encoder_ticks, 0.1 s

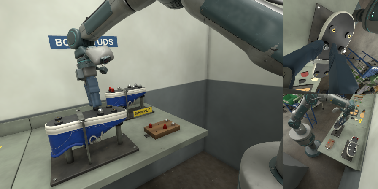R joints -18 44 66 8 87 -68, 598 215 197, -32 4 -95, -94 9 32, 21. Torso joints 135. Camera 88 420 353, 74 -63 -25, -66 -75 -7
1847,2545,2804,2135,3036,1273,21,135

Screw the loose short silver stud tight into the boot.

1822,2563,2781,2063,3058,1075,21,135
